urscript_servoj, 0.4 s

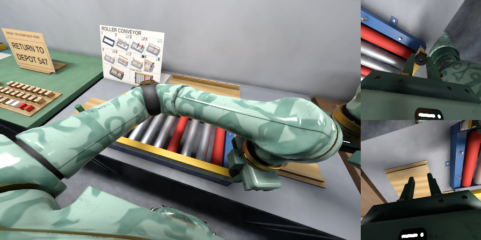R joints 142 55 -126 130 132 -90 92, 400 -243 157, 1 -1 -100, 0 100 -1, 33. L joints 88 -8 -78 108 132 -137 -89, 312 -94 119, 1 0 -100, -96 -28 -1, 29. Torso joints 247. Base. Head 17 52. Camera 178 23 466, 59 18 -79, 30 -95 0
servoj([2.4755, 0.9683, -2.2028, 2.2668, 2.3000, -1.5691, 1.6095]) # right
rq_move(178) # right
servoj([1.5280, -0.1376, -1.3684, 1.8836, 2.3006, -2.3945, -1.5540]) # left
rq_move(188) # left
set_torso([0.247])
set_base([0.000, 0.000, 0.0000])
set_head([0.3017, 0.9019])

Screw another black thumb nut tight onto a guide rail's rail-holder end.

servoj([2.4729, 0.9676, -2.2032, 2.2664, 2.2976, -1.5675, 1.6093]) # right
servoj([1.5572, -0.1345, -1.3935, 1.8827, 2.2750, -2.3292, -2.0863]) # left
rq_move(156) # left
set_base([0.000, 0.000, -0.0001])
set_head([0.2999, 0.9025])
